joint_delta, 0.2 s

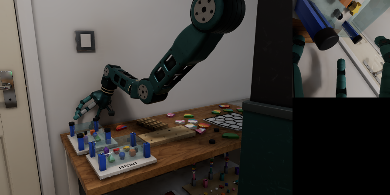R joints -2 41 66 12 -89 -76, 670 153 91, 32 78 -54, -9 60 80, 105, tips 0 -90 151, 73 42 152, -7 4 153. Torso joints 608. Base. Camera -283 516 381, 77 -60 -22, -62 -78 -3

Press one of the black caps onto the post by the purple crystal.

R511490520504487492501t500500500i499499501m500500500 B500500500
